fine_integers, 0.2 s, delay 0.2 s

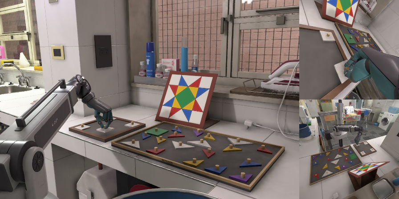R 595 71 925, 0 -1 -100, 36 -93 1, 5, tips 14 38 122, 24 58 122, 6 58 122, -8 30 70, -17 31 62. Base. Camera -388 -659 1307, 87 44 -21, 44 -90 -3
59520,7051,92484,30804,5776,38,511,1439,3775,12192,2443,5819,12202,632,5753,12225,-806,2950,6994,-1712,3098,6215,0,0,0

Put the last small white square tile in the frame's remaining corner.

59498,6907,92435,30823,5794,38,0,1574,4308,12011,2292,5446,12118,623,5601,12162,-828,2953,6868,-1634,3112,6261,3,0,0
